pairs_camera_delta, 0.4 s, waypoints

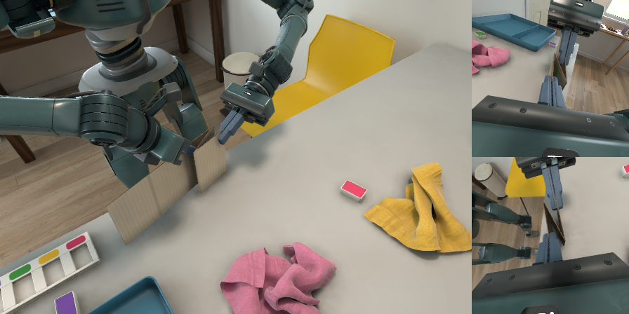R -97 -16 628, 43 18 89, 78 43 -46, 1. L -30 -42 661, -58 77 -26, -78 -43 46, 1. Base. Camera 554, -4 -70 -71

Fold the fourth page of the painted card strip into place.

R: position x=+0 y=-1 z=+0 rotation rx=+0.3 ry=+0.3 rz=-0.1 grip=-1 | L: position x=-17 y=-6 z=+7 rotation rx=+0.1 ry=+0.2 rz=-0.2 grip=-1 | base forward=+0 left=+0 turn_left=+0.0
